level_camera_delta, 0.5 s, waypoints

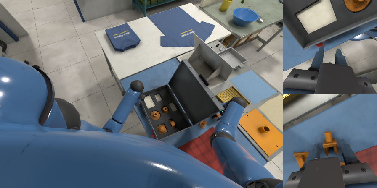R 558 862 273, 0 100 -1, 25 0 -97, 58. L -24 800 349, 0 100 0, -22 0 -97, 33. Base. Camera 888, 0 89 46, 100 0 0

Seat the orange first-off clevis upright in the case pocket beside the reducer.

R500498499500500500470 L500500500500500500500 B500500500
